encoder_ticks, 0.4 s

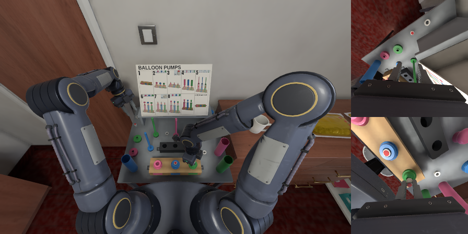R joints -22 32 12 130 -39 47 8, 275 -93 109, -9 -15 -99, 87 -50 0, 16. L joints -1 41 -14 69 2 79 44, 537 256 197, -15 -25 -96, 81 -59 3, 42. Torso joints 516. Base. Camera 49 0 744, 63 0 -78, 0 -100 0
1797,2415,2184,3528,1609,2579,2139,16,2038,2512,1892,2836,2073,2942,2553,42,516,0,0,2048

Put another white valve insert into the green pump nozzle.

1797,2415,2184,3528,1610,2580,2139,0,2125,2658,1893,2725,2117,2919,2546,42,516,0,0,2048
